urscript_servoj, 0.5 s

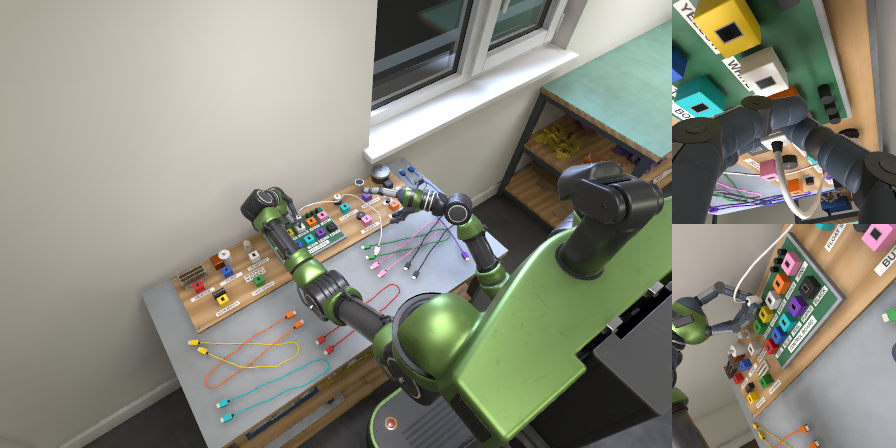R joints -7 -3 136 40 -49 143, 562 -70 1024, 69 37 -62, -44 -46 -77, 126, tips 0 -75 145, 12 74 146, -12 74 146. L joints 3 47 54 45 -71 153, 769 126 893, -9 -45 -89, 88 -46 14, 0, tips 0 6 143, 12 5 141, -12 -17 147. Torso joints 537. Base. Camera -44 486 1995, 51 -33 -79, -56 -83 -2
servoj([-0.1169, -0.0463, 2.3714, 0.6961, -0.8605, 2.4971]) # right
rq_move(0) # right
set_thumb([0.000, -0.075, 0.145]) # right
set_index([0.012, 0.074, 0.146]) # right
set_middle([-0.012, 0.074, 0.146]) # right
servoj([0.0570, 0.8270, 0.9433, 0.7809, -1.2307, 2.6783]) # left
rq_move(255) # left
set_thumb([0.000, 0.006, 0.143]) # left
set_index([0.012, 0.005, 0.141]) # left
set_middle([-0.012, -0.017, 0.147]) # left
set_torso([0.537])
set_base([0.000, 0.000, 0.0000])

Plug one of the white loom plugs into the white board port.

set_middle([-0.012, 0.074, 0.147]) # right
servoj([0.0562, 0.8251, 0.9420, 0.7804, -1.2240, 2.6753]) # left
set_thumb([0.000, -0.002, 0.140]) # left
set_middle([-0.012, 0.008, 0.135]) # left
set_base([0.000, 0.000, -0.0001])
